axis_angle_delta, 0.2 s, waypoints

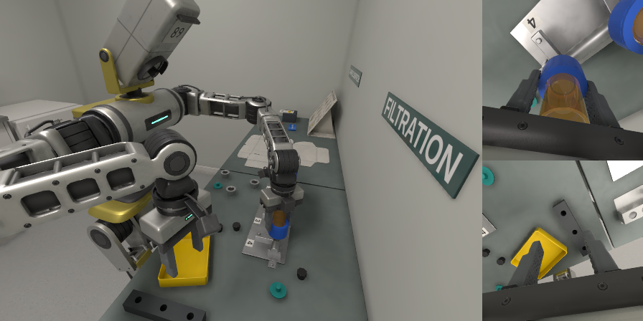R 351 -290 243, 0 0 -100, -25 -97 0, 55. L 486 -11 116, 0 0 -100, 78 62 0, 58. Base. Camera 534 -532 594, -27 84 -46, 95 31 1

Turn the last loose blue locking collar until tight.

right position: 0.0 0.0 0.0
left position: -0.1 0.1 0.0; rotation: 0.18 0.89 -0.41 0.5; gripper: 5.2
base: 0.0 0.0 0.0
